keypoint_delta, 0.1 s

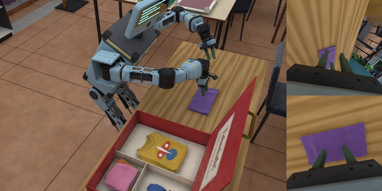R 405 1181 1338, 20 97 -11, -45 -1 -89, 51. L 475 1076 1576, 32 82 -48, 63 -56 -54, 35. Base. Camera 2056, 0 67 74, 100 0 0

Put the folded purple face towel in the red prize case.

R501506499501500500501500500 L500500500 B500500500
